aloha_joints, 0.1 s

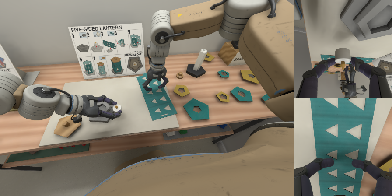R joints 106 19 -115 87 -71 15 -109, 436 -197 35, 0 0 -100, -4 -100 0, 36, tips 0 -27 130, 0 26 130. L joints 68 30 -62 120 -70 -15 1, 357 18 86, 15 -66 -73, 97 23 0, 31, tips 0 24 146, 0 -24 146. Torso joints 472. Base. Head -20 54. Camera 93 -25 481, 55 -20 -81, -34 -94 0
[1.181, 0.516, -1.088, 2.095, -1.216, -0.262, 0.010, 0.24, 0.000, 0.024, 0.146, 0.000, -0.024, 0.146, 1.858, 0.326, -1.999, 1.524, -1.233, 0.258, -1.911, 0.28, 0.000, -0.027, 0.130, 0.000, 0.026, 0.130, 0.472, 0.000, 0.000, 0.000, -0.348, 0.942]

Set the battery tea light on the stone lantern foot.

[1.163, 0.636, -1.050, 2.101, -1.204, -0.257, 0.008, 0.13, 0.000, 0.013, 0.142, 0.000, -0.007, 0.141, 1.858, 0.325, -1.999, 1.523, -1.233, 0.258, -1.911, 0.28, 0.000, -0.027, 0.130, 0.000, 0.027, 0.130, 0.472, 0.000, 0.000, 0.000, -0.347, 0.941]
